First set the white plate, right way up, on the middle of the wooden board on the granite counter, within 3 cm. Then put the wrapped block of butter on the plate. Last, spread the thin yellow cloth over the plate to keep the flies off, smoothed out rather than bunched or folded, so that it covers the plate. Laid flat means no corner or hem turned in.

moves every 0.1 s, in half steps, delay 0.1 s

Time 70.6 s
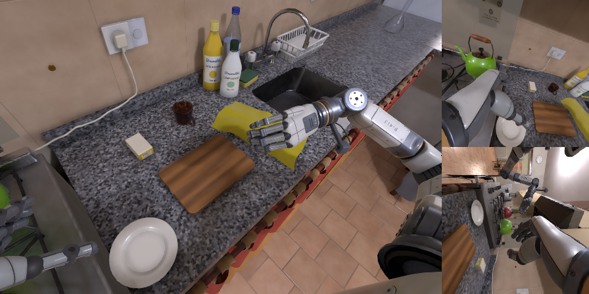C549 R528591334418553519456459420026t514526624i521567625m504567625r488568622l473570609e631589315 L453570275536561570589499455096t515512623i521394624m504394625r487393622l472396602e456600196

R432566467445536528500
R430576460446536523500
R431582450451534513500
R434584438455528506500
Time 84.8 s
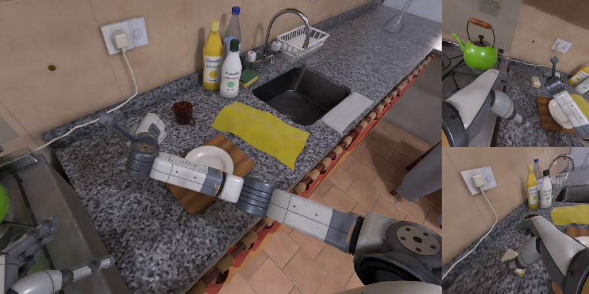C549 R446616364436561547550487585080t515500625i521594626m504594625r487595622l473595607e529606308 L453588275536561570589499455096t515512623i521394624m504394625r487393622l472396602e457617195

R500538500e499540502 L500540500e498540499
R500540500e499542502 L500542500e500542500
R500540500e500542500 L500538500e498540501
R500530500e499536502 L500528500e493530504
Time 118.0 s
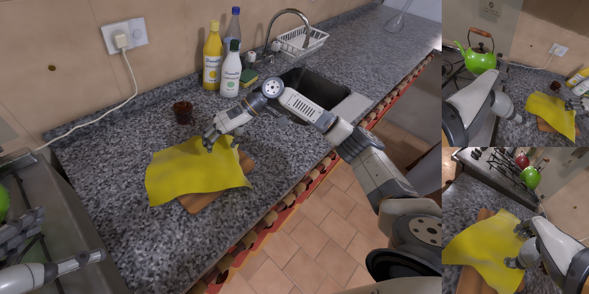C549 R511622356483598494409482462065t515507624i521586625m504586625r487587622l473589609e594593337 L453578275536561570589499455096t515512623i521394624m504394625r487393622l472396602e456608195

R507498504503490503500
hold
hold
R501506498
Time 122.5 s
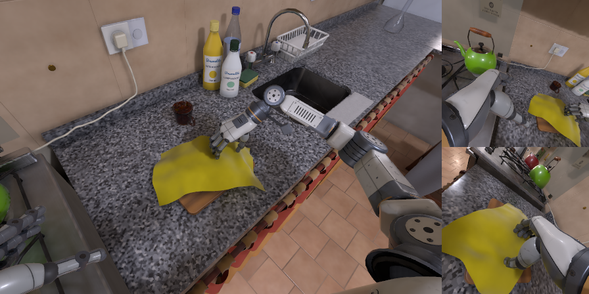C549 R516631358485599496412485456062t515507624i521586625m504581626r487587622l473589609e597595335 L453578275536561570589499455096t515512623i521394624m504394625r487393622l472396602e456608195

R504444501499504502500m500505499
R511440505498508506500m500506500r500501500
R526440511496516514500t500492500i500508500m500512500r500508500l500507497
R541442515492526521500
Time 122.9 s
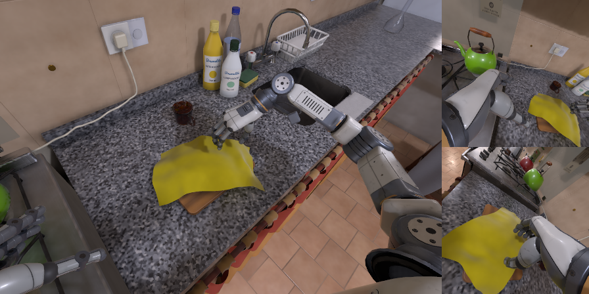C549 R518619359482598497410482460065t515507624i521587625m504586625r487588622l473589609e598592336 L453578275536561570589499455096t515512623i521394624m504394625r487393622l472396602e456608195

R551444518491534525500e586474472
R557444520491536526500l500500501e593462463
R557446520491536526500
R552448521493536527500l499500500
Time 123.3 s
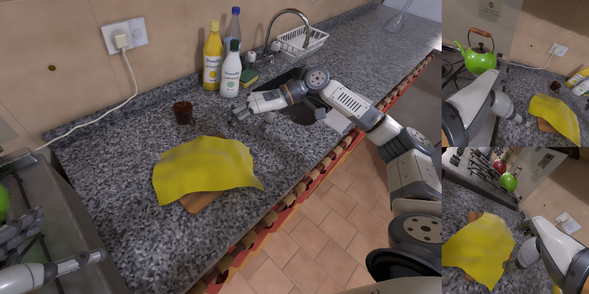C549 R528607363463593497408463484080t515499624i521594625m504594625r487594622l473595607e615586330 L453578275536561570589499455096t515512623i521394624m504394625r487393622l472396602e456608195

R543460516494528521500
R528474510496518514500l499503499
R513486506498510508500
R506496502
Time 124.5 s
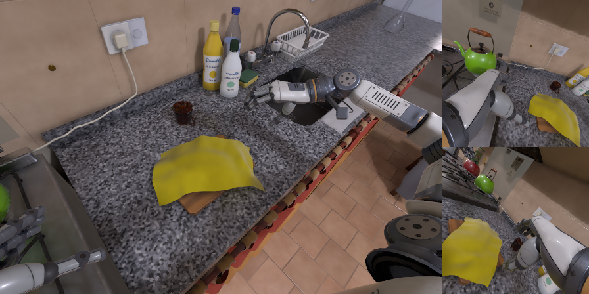C549 R536599366450587502413450504081t515499624i521594625m504594625r487595622l472596607e629574321 L453578275536561570589499455096t515512623i521394624m504394625r487393622l472396602e456608195

done
